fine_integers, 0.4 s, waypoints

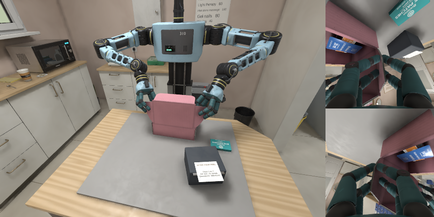R 547 -69 1042, 61 36 -70, -64 75 -17, 0, tips 19 -14 129, 19 0 128, -19 4 129, -19 -9 130. L 558 172 1044, 58 -42 -70, 70 69 17, 0, tips 19 9 128, 19 -5 127, -19 -7 128, -19 7 128. Base. Camera 1100 137 1420, -81 -21 -54, -22 97 -4
54726,-6927,104209,-8861,21820,1479,0,1863,-1385,12876,1857,-13,12813,-1857,434,12936,-1857,-898,13023,55776,17234,104375,9867,21439,-1895,0,1852,871,12826,1857,-491,12669,-1857,-714,12761,-1857,663,12778,0,0,0

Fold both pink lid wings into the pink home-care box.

53986,-5453,104209,-3939,23080,863,0,1870,-78,12276,1857,-2001,11447,-1857,-1877,11423,-1857,1630,11465,54867,15801,104375,4940,22985,-1312,0,1857,-184,12242,1857,956,11873,-1857,1136,11725,-1857,-1234,11636,-12,12,-12
